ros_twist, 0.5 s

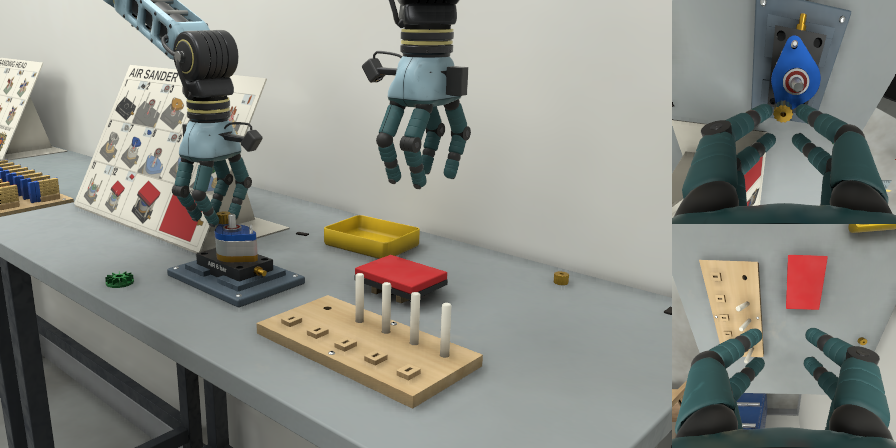R 424 -262 1069, 0 0 -100, 100 5 0, 44, tips 18 -30 131, 19 30 131, -19 31 131, -19 -31 131. L 337 50 973, 0 1 -100, -99 -16 0, 23, tips 18 20 131, 19 -20 131, -19 -17 130, -19 17 130. Base. Camera -238 -785 1258, 67 68 -29, 71 -70 -1

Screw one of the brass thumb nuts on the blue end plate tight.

right_twist: {linear: {x: 0.000, y: 0.000, z: 0.000}, angular: {x: 0.00, y: 0.00, z: 0.00}}
right_gripper: {position: 0.044}
right_thumb: {thumb_x: 0.000, thumb_y: 0.000, thumb_z: 0.000}
right_index: {index_x: 0.000, index_y: 0.000, index_z: 0.000}
right_middle: {middle_x: 0.000, middle_y: 0.000, middle_z: 0.000}
right_ring: {ring_x: 0.000, ring_y: 0.000, ring_z: 0.000}
left_twist: {linear: {x: -0.007, y: -0.003, z: 0.001}, angular: {x: 0.00, y: 0.00, z: 0.40}}
left_gripper: {position: 0.016}
left_thumb: {thumb_x: 0.000, thumb_y: -0.008, thumb_z: -0.002}
left_index: {index_x: 0.000, index_y: 0.012, index_z: -0.003}
left_middle: {middle_x: 0.000, middle_y: 0.009, middle_z: -0.003}
left_ring: {ring_x: 0.000, ring_y: -0.012, ring_z: -0.002}
cmd_vel: {linear: {x: 0.000, y: 0.000}, angular: {z: 0.000}}
